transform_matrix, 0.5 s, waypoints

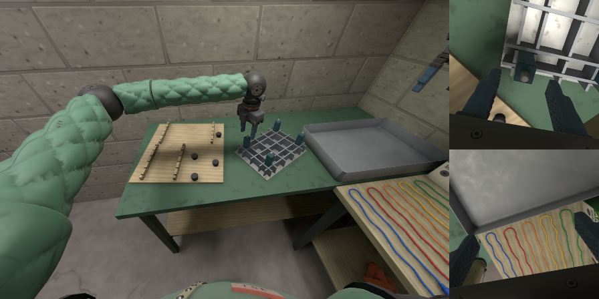R 624 -714 350, 0 0 -100, 0 -100 0, 110. L 686 -127 134, 0 0 -100, -82 -58 0, 52. Base. Head -2 43. Camera 144 -9 555, 72 -2 -69, -3 -100 0
right matrix: 1.000 0.000 -0.001 0.624 0.000 -1.000 0.001 -0.714 -0.001 -0.001 -1.000 0.350; gripper: 0.110
left matrix: 0.577 -0.817 0.001 0.686 -0.817 -0.577 0.002 -0.127 -0.001 -0.002 -1.000 0.134; gripper: 0.052
base: 0.000 0.000 0.000
head: -0.031 0.759

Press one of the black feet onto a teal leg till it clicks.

right matrix: 1.000 0.000 -0.002 0.624 0.000 -1.000 0.000 -0.714 -0.002 0.000 -1.000 0.350
left matrix: 0.492 -0.871 -0.001 0.710 -0.871 -0.492 0.004 -0.102 -0.004 -0.001 -1.000 0.153
